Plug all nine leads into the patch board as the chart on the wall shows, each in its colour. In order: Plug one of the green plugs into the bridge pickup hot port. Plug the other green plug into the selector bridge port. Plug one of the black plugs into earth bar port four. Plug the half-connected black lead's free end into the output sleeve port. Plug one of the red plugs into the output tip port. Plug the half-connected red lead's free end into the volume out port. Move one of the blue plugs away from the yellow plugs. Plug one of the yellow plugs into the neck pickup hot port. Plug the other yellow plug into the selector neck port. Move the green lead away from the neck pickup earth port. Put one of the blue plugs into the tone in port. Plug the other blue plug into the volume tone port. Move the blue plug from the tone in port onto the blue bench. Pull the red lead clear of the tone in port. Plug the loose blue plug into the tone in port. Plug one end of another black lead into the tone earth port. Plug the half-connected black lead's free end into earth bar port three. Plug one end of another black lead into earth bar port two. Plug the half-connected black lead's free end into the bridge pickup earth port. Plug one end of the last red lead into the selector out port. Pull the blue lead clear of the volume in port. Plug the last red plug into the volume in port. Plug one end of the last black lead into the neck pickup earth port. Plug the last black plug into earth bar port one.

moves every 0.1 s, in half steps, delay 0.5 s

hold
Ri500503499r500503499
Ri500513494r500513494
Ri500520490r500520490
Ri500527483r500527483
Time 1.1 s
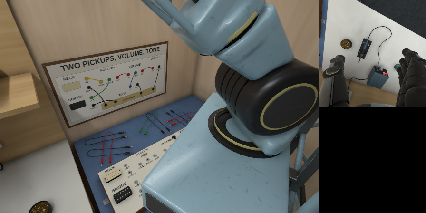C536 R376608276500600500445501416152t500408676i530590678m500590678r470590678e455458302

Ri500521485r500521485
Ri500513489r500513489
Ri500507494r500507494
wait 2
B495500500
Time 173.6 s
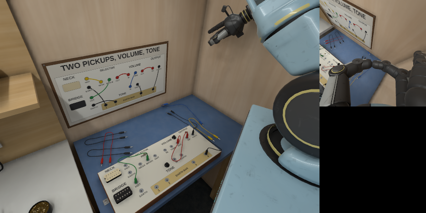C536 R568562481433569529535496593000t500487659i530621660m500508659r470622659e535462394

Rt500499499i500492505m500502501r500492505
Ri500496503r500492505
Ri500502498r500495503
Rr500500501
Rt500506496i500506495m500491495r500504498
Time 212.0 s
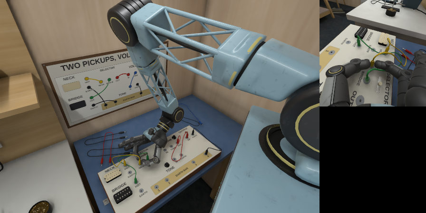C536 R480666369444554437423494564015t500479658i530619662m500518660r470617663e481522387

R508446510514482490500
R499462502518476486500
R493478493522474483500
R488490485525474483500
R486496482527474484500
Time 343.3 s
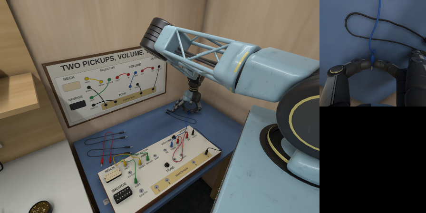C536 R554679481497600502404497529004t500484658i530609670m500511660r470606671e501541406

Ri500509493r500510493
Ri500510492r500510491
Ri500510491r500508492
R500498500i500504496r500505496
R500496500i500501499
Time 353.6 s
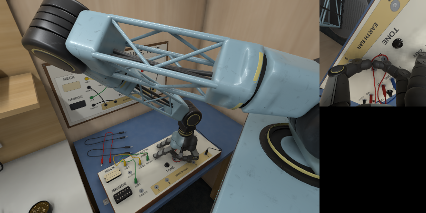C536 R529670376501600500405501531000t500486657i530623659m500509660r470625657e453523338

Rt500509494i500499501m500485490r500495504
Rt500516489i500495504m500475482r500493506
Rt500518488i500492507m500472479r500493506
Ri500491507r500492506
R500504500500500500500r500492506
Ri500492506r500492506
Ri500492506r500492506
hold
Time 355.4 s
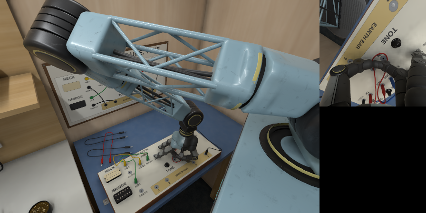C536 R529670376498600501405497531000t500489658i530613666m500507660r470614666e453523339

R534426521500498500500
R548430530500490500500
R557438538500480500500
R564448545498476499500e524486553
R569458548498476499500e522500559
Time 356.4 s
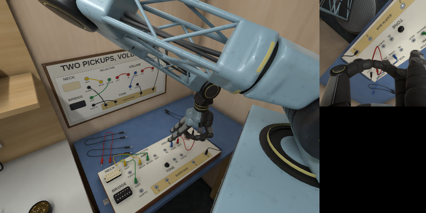C536 R546642387500600500401500516000t500489658i530608670m500507660r470608671e462504350

R566544541501478498500e538576575
R559548534503486499500
R549546528
R537538521
R525528516500500500500
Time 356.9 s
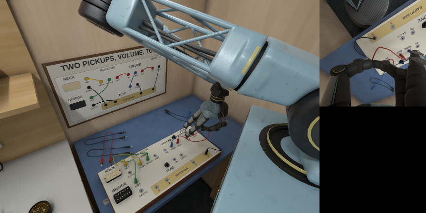C536 R564643398500600499400500495000t500489658i530608670m500507660r470608671e469511368

R514516508
hold
R501500498
hold
hold
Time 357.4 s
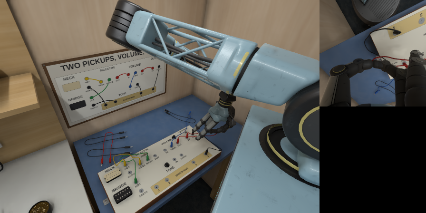C536 R577655406500600500401500486000t500489658i530608670m500507660r470608671e479528386

hold
R500490526
R498480553e507488504
R494476570
R489482564
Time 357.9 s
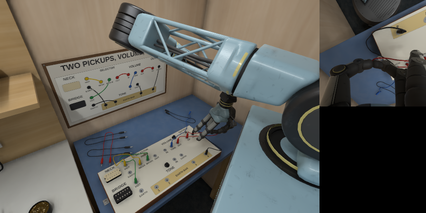C536 R578656407500600500401500486000t500489658i530608670m500507660r470608671e480529387

R492488540
R498496515
hold
hold
hold
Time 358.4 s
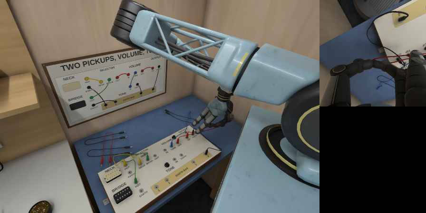C536 R576652419500600500401500486000t500489658i530608670m500507660r470608671e481526388

Rt500511491i500504497m500481485r500504497
Rt500499497i500505496m500498495r500510493
Rt500490500i500513490m500511500
Rt500488501i500514489m500514501r500516487
Rm500514502r500512490
Rt500495501i500505496
Ri500503497m500501500
Rm500498500
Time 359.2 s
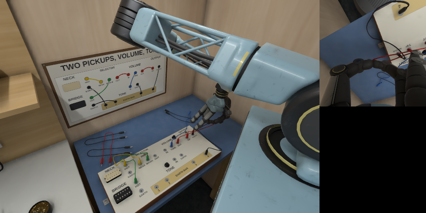C536 R576651421500600500401500486000t500488657i530609669m500508659r470612668e481525388

R498500499i500502498
R497500498
R495500497
R493500496
R494498494t500501500
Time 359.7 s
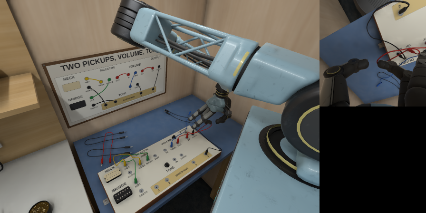C536 R576651421500600500401500486021t500478658i530623659m500522660r470625657e481525388

R496494495
R498488499
R498482499
R498474499
R500470500
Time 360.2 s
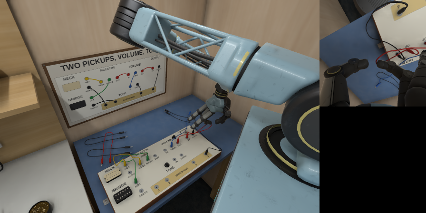C536 R575651420500600500401500486019t500477658i530624657m500520660r470625657e480524387

R500480500
R500492500
hold
R500500500
hold
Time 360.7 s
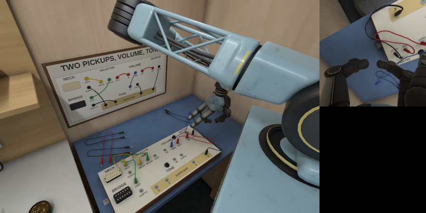C536 R574648419500600500401500486019t500478658i530624657m500520660r470625657e480521386

R497500508500502500500
R493500519500506500500e497504501
R488500535500510500500e497504501
R482500548500512500500e502502501
R477500563500514500500e505500503
R475498574500514500500e504502505
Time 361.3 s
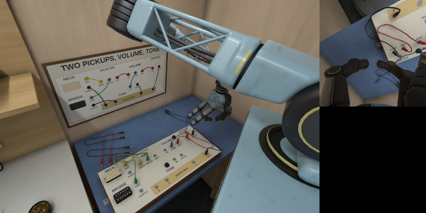C536 R574645420500600500401500486019t500478658i530624657m500520660r470625657e480519385

R472500579500514500500
R471502581500516500500
R471506581502516501500
R473516582502514501500
R471532581502514501500
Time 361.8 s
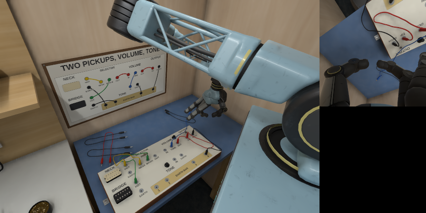C536 R570645432500600500400500497019t500478658i530624657m500520660r470625657e480520386

R471544581502514501500e516550524
R472558579502514501500
R471566576502514501500
R475564567502514501500
R480554556503514499500
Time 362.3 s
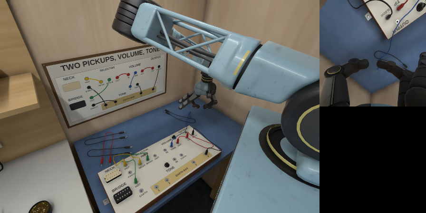C536 R562647453500600499401500510019t500478658i530624657m500520660r470625657e484524390

R486538538503512499500
R491526525
R496512514503502502500
hold
hold
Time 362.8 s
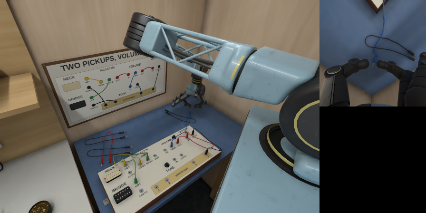C536 R555662472500600499403500523019t500478658i530624657m500520660r470625657e489539397

R499500497500500500500
hold
hold
R502516501
R502532501
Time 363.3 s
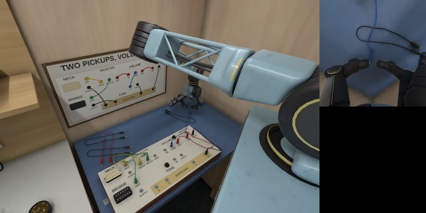C536 R554667477500600500404500528019t500478658i530624657m500520660r470625657e491542398

R503546499
R500548500
R501542498
R500532500
R500522500
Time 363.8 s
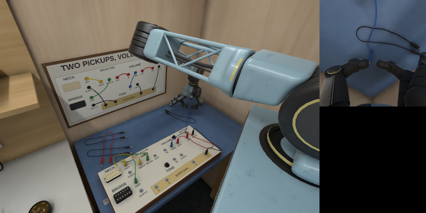C536 R554668477500600500404500528019t500478658i530624657m500520660r470625657e491542398

R498514499
hold
hold
R499504497
R498502496t500499500
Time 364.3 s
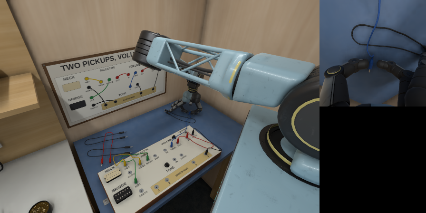C536 R554680477500600500404500528019t500478658i530624657m500520660r470625657e494550400

hold
hold
Rt500499501
R501504498
hold
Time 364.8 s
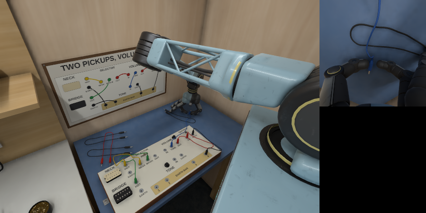C536 R554680477500600500404500528018t500478658i530624657m500520660r470625657e493550400

hold
Rt500503501m500497501
Rt500504500m500495500
Rt500504500
Rt500504500m500495500
Rm500496501
Rt500503501m500496501
Rt500499500m500499500
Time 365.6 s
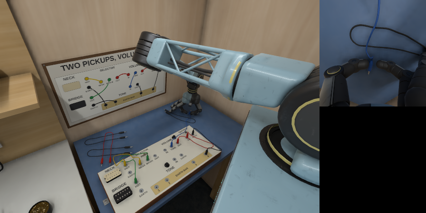C536 R554680477500600500404500528014t500480657i530624657m500517660r470625657e493550400

Rt500506497i500497503m500489494r500498502
Rt500510494i500493506m500483490r500495505
Rt500509495m500485491r500493506
Rt500507497i500494505m500489494r500494505
R501504498t500504499i500493505m500493497r500495504
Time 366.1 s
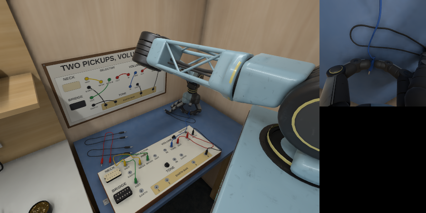C536 R554680477500600500404500528006t500483658i530624657m500513660r470625657e493550400

Rt500502500i500494504m500496499r500497502
R501506498r500498501
hold
hold
hold
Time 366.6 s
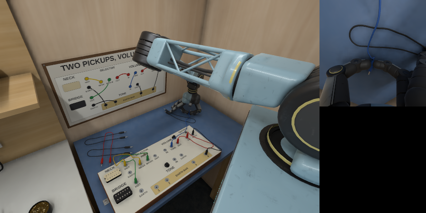C536 R553680477499600500404499528003t500484657i530621660m500510659r470619662e494550400

Rt500503499i500498502
hold
hold
hold
R501502498
R501494498
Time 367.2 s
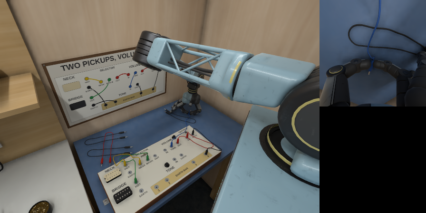C536 R553680477499600500404499528004t500483657i530619661m500511659r470618662e494550400

R501484498
R500472500
R500464500t500504498i500498502m500495497r500499501e490486494
R500470500i500496503m500494497r500496503
Rt500505498i500495504m500493496r500494504
Ri500495503m500492496r500493505
